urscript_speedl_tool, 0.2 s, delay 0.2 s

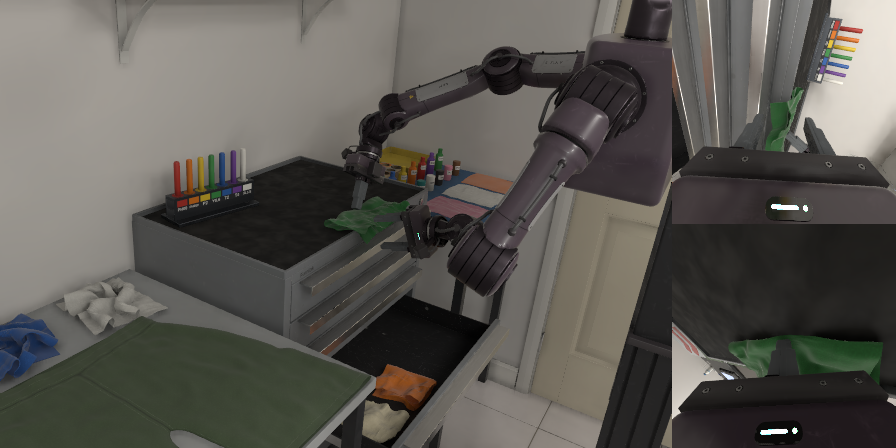R 91 567 1480, -17 84 -52, 70 48 53, 0. L 147 561 1301, -77 30 56, -31 -95 8, 58. Base. Camera 1545, 3 39 92, 100 -7 0

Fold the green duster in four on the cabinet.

speedl(in_tool([0.004, 0.001, -0.002, -0.03, 0.00, 0.00]), a=5) # right
rq_move(255) # right
speedl(in_tool([-0.012, -0.007, 0.004, -0.13, 0.00, 0.17]), a=5) # left
rq_move(121) # left
set_base([0.000, 0.000, 0.00])
